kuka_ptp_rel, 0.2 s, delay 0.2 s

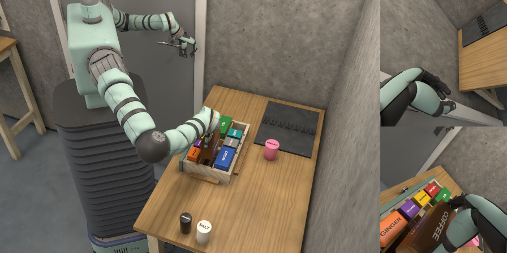R joints 22 78 -46 119 89 -43 -4, 365 -270 157, 0 0 -100, 59 81 0, 81, tips 13 -17 100, 18 95 101, 4 94 102. L joints 21 52 -26 130 64 -106 84, 408 237 220, 0 0 -100, -100 0 0, 13, tips 13 -26 105, 18 -52 106, 3 -52 105. Torso joints 376. Base. Camera 24 -1218 1136, 19 71 -68, 97 -25 1

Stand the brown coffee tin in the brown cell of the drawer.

R: PTP_REL {A1 0.15, A2 -2.10, A3 -1.03, A4 -2.81, A5 1.56, A6 -0.30, A7 -2.20}
L: GRIP(13.6)
